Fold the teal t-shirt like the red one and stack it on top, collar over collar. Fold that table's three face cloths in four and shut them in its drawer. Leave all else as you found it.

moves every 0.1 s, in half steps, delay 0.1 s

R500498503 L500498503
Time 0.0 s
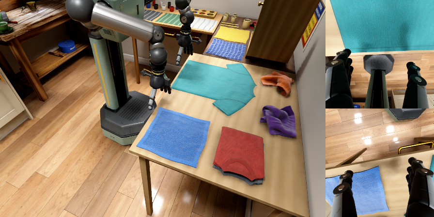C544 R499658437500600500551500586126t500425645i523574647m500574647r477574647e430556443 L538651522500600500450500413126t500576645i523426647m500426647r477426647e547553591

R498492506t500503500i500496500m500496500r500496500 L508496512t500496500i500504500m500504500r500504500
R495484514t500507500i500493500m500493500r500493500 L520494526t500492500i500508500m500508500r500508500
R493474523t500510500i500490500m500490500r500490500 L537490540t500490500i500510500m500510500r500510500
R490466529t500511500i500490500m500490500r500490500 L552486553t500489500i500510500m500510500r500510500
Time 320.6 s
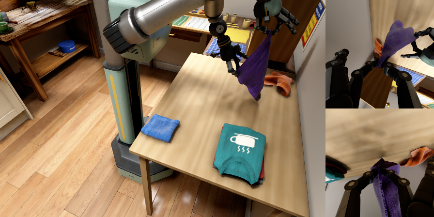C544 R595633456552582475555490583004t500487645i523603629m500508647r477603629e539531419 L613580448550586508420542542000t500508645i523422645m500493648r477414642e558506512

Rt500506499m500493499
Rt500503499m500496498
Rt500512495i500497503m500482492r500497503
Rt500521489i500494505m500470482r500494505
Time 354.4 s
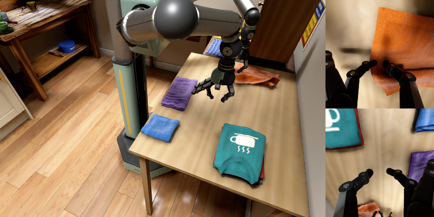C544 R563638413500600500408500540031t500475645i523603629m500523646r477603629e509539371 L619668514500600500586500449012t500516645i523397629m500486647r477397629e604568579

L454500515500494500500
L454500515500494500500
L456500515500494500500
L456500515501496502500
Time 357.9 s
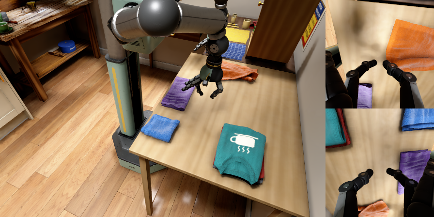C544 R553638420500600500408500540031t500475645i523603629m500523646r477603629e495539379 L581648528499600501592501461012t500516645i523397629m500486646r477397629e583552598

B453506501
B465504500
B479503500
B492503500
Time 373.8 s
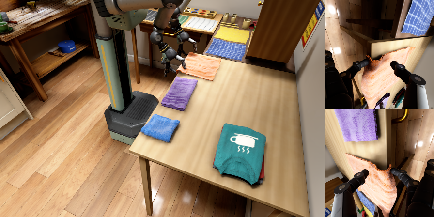C544 R532668514561577481430563532052t500464645i523602629m500534647r477603629e514557485 L556667567556577469572436472051t500535645i523397629m500466646r477397629e567561612

L496498500
hold
hold
hold
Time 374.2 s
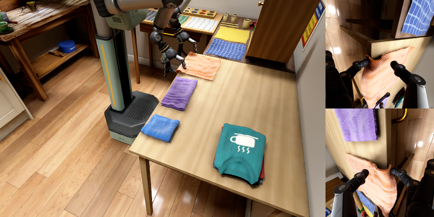C544 R532668515561577481430563532052t500464645i523602629m500534647r477603629e514557486 L556667567556577468572436472051t500535645i523397629m500466646r477397629e567561612

R498498501
R500500500 L497500497
hold
hold
R498498501
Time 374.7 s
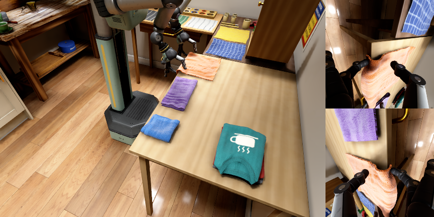C544 R532668514561577481430563532052t500464645i523602629m500534647r477603629e514557485 L556668567556577469572436472051t500535645i523397629m500466646r477397629e567562612

hold
R496498502 L494498502
R491500504 L491500504
R483504507 L485502505
R478506510e515510535 L477506508
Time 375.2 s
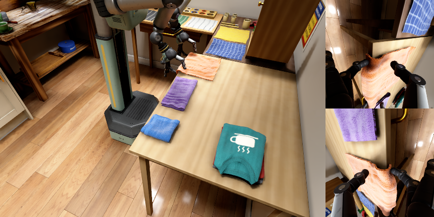C544 R532668515561577481430563532052t500464645i523602629m500534647r477603629e514557486 L555668567556577468572436472051t500535645i523397629m500466646r477397629e567562611

R476506510e518504551 L474506509
R474506511e518502557 L472506512e483510440
R476506510e514504553 L474506511e480506434
R482504508 L481504506e479502442
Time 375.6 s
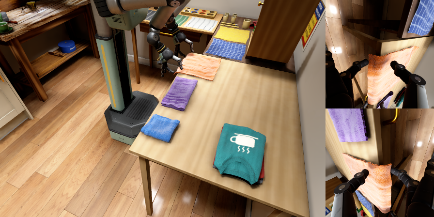C544 R527670517561577481430563532052t500464645i523602629m500534647r477603629e518559496 L550669570556577468572436472051t500535645i523397629m500466646r477397629e564564600

R487502506 L486502502e483494461
hold
hold
L496498502
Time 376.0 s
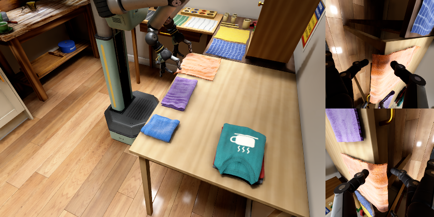C544 R525670518561577481430563532052t500464645i523602629m500534647r477603629e519560502 L549670570556577468572436472051t500535645i523397629m500466646r477397629e561564591

hold
hold
R496504500t500497500m500502500 L496504502t500504500m500497500e502498504
R497510499t500494500m500506500 L498510501t500507500m500494500e500498500
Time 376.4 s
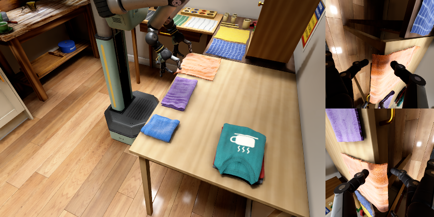C544 R525670518561577481430563532052t500464645i523602629m500534647r477603629e519560502 L549670570556577468572436472051t500535645i523397629m500466646r477397629e560564590

R502514499t500493500m500507500 L502514499t500507500m500493500e506500513
R506516498 L507516495m500495500e514508527
R511512495 L511512495
R515506494 L513506494
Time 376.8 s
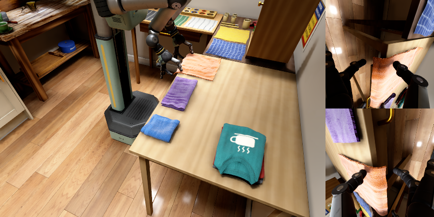C544 R526673517561577481430563532063t500459645i523602629m500540647r477603629e520562501 L550673570556577468572436472063t500541645i523397629m500460646r477397629e561565591

R517502493 L516500491e519492555
R517500493 L516498491e520496566
R517498493e485494454 L516498491e518500562
R517496493e482500449 L516496491e513498555
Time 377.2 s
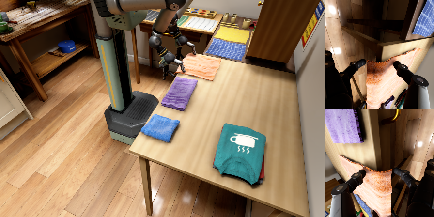C544 R531674515561577481430563532066t500458645i523602629m500541647r477603629e518561494 L555674568556577469572436472065t500542645i523397629m500459646r477397629e565564602

R513490494e482500453 L512490493e511498545
R507484497e484496463 L507482495e508498538
R502480499 L499478498e506500528
R500478500 L498476501e504496520
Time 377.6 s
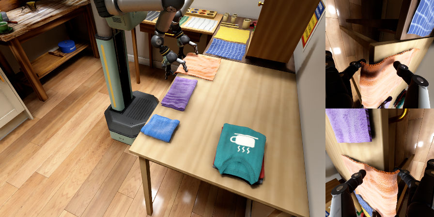C544 R534672514561577481430563532066t500458645i523602629m500541647r477603629e514561485 L557672566556577469572436472065t500542645i523397629m500459646r477397629e567564612

R498476501 L498476501e502492519
R498476501 L498476501e503496516
R498482501 L497482499e500496511
R498486501 L497486499e500492504
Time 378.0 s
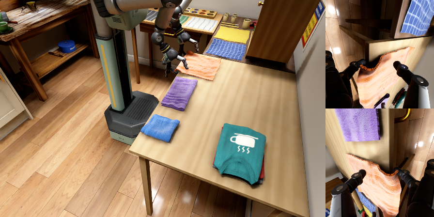C544 R534667514561577481430563532066t500458645i523602629m500541647r477603629e513556484 L558667566556577468572436472065t500542645i523397629m500459646r477397629e567563616

Le500496504
hold
hold
hold
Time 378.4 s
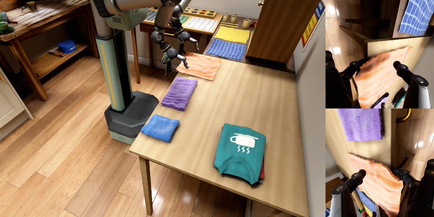C544 R534666514561577481430563532066t500458645i523602629m500541647r477603629e512555484 L558666566556577468572436472065t500542645i523397629m500459646r477397629e567562616

hold
R494500502t500502500m500498500 L494498501t500498500m500502500
R493500503t500505500m500495500 L492500501t500495500m500505500
R493500503 L492500501
R493500503t500505500m500495500 L492500501t500495500m500505500
R493500503t500505500m500495500 L492500501t500495500m500505500
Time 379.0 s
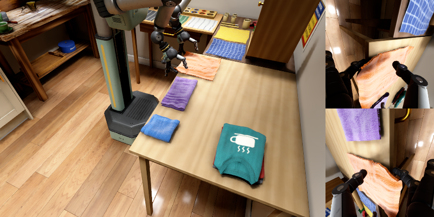C544 R533667514561577481430563532059t500461645i523602629m500538647r477603629e513555485 L557666567556577468572436472059t500539645i523397629m500462646r477397629e567562615

R492500506t500505500m500495500 L492500501t500495500m500505500
R493500505t500505500m500495500 L493500503t500496500m500505500
R493500503t500505500m500495500 L491502504t500495500m500505500
R493500503t500505500m500494500 Lm500505500
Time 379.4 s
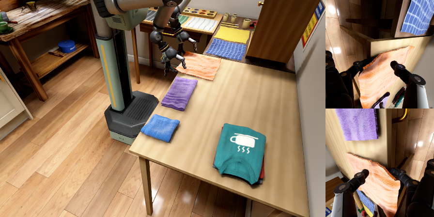C544 R532667515561577481430563532049t500465645i523602629m500532647r477603629e514556487 L556667567556577468572436472049t500534645i523397629m500468646r477397629e567563613

R493500503t500505500m500494500 L492500501t500495500m500505500
R493502503t500505500m500494500 L492500501t500495500m500505500
R491502504t500505500m500494500 L490500502m500505500
R493500503t500505500m500494500 L490500502t500495500m500505500
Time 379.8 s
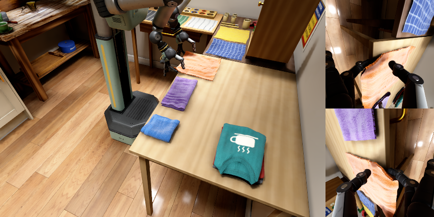C544 R531667516561577481430563532038t500471645i523602629m500526647r477603629e515557489 L555667567556577468572436472039t500530645i523397629m500473646r477397629e567563611

R493500503t500505500m500494500 L490500502t500496500m500505500
R493500505t500505500m500494500 L492500501t500496500m500505500
R493500505t500505500m500494500 L492500501t500496500m500505500
R493500503t500505500m500494500 L490502502t500496500m500505500
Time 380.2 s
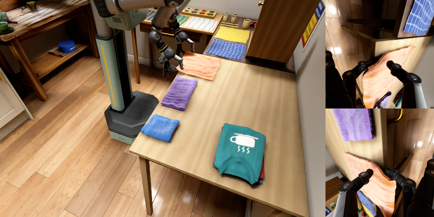C544 R530668516561577481430563532026t500476645i523602629m500519647r477603629e516557491 L554668568556577468572436472028t500525645i523397629m500479646r477397629e566564608

R493502503t500505500m500494500 L490502502t500496500m500505500
R493502503t500505500m500494500 L492502501t500496500m500505500e497500488
R493502503t500505500m500494500 L492502501t500496500m500505500e495494483
R493502503t500505500m500494500e503500512 L492502501t500496500m500505500e493488479
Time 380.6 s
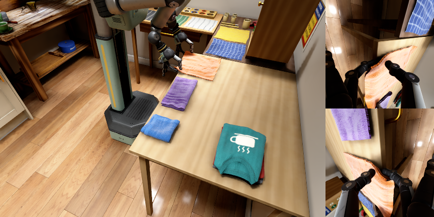C544 R529668517561577481430563532014t500481645i523602629m500512647r477603629e517558493 L552668568556577468572436472019t500521645i523397629m500484647r477397629e566565605

R493502503t500505500m500494500e504494520 L493502503t500496500m500505500e494490481
R493502503t500505500m500494499e505492522 L493502503t500496500m500505500e494498487
R494502502t500505500m500493499e504492520 L493502503t500496500m500505500e495502493
R494502502t500506499e502498514 L492502501t500496500m500505500
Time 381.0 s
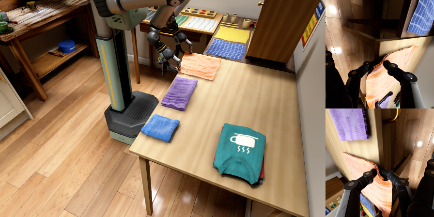C544 R528669517561577481430563532003t500486645i523602629m500507647r477603629e518558497 L552669568556577468572436472009t500517645i523397629m500490647r477397629e564563600

R492502501t500507499 L494502501t500496500m500505500
R494502501t500507497i500499501m500489495r500499501 Lt500496500m500505500
Rt500516493i500495504m500476487r500495505 Lt500495500m500506500
Rt500524487i500494505m500465477r500494505 Lt500494500m500506499
